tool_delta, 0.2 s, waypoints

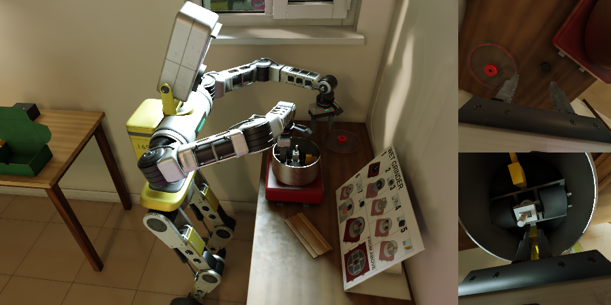R 159 855 967, 0 100 1, -14 1 -99, 13. L 343 859 1139, 1 100 0, -98 1 -22, 62. Base. Camera 1012, -4 65 76, 100 6 0

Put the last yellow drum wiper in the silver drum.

R500500503500500500487 L500500500 B500500500
